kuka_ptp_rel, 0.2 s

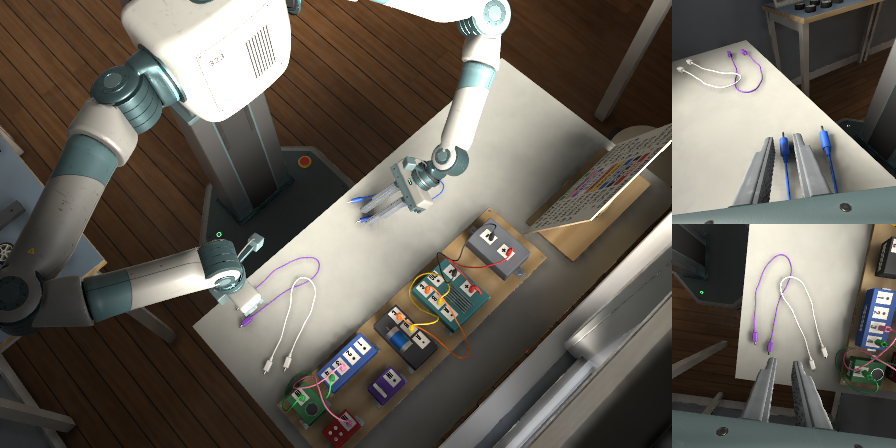R joints 101 64 -112 132 -94 78 -22, 441 -319 211, -1 0 -100, 100 -1 -1, 22. L joints 55 45 -96 100 121 -43 91, 416 63 22, -32 -76 -57, -92 39 0, 26. Torso joints 800. Base. Camera 937 -375 1589, -33 21 -92, 68 73 -7

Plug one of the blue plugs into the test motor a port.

; hold
